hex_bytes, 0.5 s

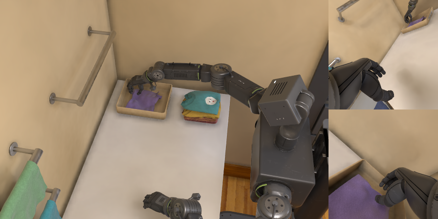R -148 1258 1238, -17 99 3, -97 -17 20, 22, tips 13 22 105, 18 57 106, 3 57 105, -10 57 102, -24 58 92. L -22 1150 565, -14 98 11, 76 18 -62, 45, tips 13 -10 104, 17 -67 105, 3 -68 105, -11 -68 102, -23 -70 92. Base. Camera 2121, 0 75 67, 100 0 0

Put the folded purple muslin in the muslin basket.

8436DD5978E67E9806B98800800800800800800800800800800800800800800800800800800800800800721800800800800800800800800800800800800800800800800800800
